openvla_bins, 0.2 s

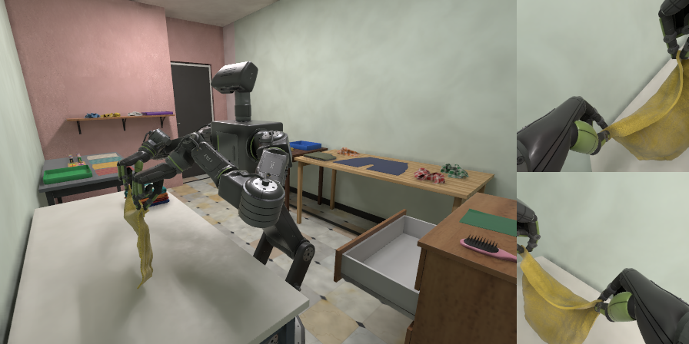R -454 52 883, -1 99 -12, -68 -10 -73, 0, tips 15 41 125, 16 55 126, 6 45 63, -10 43 56, -22 42 51. L -325 96 710, -23 97 8, 89 17 43, 0, tips 15 -42 122, 17 -57 124, 6 -45 63, -10 -43 56, -22 -42 51. Base. Camera 1370, -2 -96 -27

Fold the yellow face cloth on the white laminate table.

136 125 135 138 132 113 0 128 128 128 128 128 128 128 128 128 128 128 128 128 128 128 138 127 132 138 133 116 0 128 128 128 128 128 128 128 128 128 128 128 128 128 128 128 128 128 128
